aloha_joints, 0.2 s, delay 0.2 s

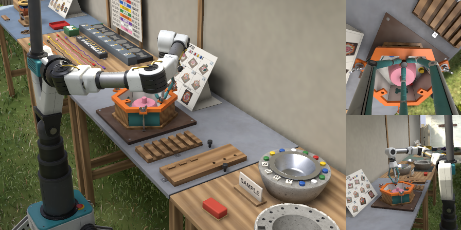R joints 108 55 -95 99 -77 96 44, 497 -221 134, -7 5 -100, -100 0 7, 19, tips 0 -13 199, 13 9 200, -16 10 200. Torso joints 302. Base. Camera -581 -1978 1138, 48 74 -47, 84 -55 -1
[1.879, 0.959, -1.666, 1.724, -1.344, 1.667, 0.771, 0.11, 0.000, -0.013, 0.199, 0.013, 0.009, 0.200, -0.016, 0.010, 0.200, 0.302, 0.000, 0.000, 0.000]

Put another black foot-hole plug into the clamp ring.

[1.904, 0.959, -1.652, 1.701, -1.326, 1.704, 0.756, 0.22, 0.000, -0.026, 0.200, 0.023, 0.014, 0.200, -0.026, 0.015, 0.200, 0.302, 0.000, 0.000, 0.000]
